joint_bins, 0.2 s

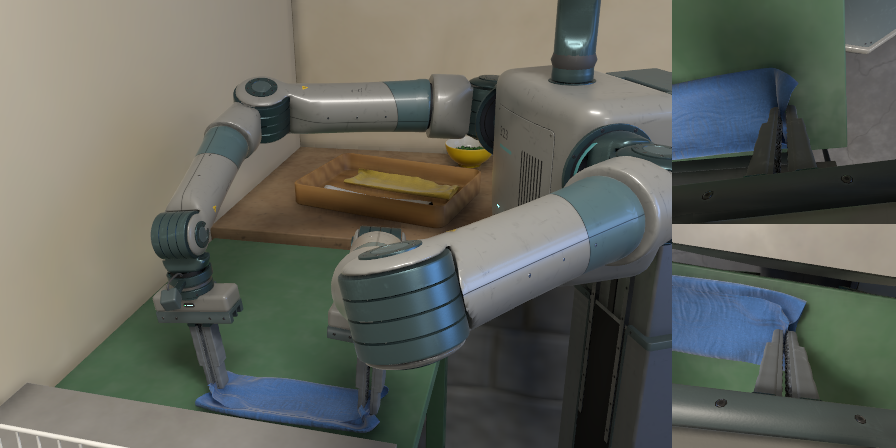R joints 95 12 -113 79 -74 69 0, 638 -13 26, -11 5 -99, 87 -47 -12, 4. L joints 94 31 -113 137 -108 72 -10, 413 112 26, 7 -4 -100, -88 48 -8, 7. Torso joints 740. Base. Camera 614 947 694, -18 -90 -39, -98 21 -4

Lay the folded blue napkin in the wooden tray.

129 130 133 122 138 136 119 1 133 128 133 131 133 130 130 0 128 128 128 128
